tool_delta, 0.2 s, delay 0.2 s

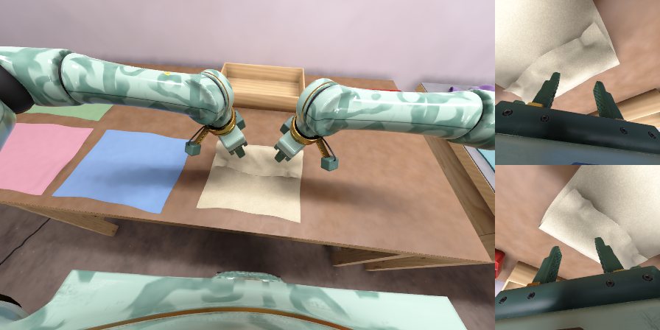R 110 395 300, -9 95 30, -73 14 -67, 56. L -35 394 319, 17 95 27, -53 -14 84, 56. Base. Camera 479, 0 84 54, 100 0 0

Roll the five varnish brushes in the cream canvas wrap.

R494494501490510472513 L492505501510510528512 B500500500
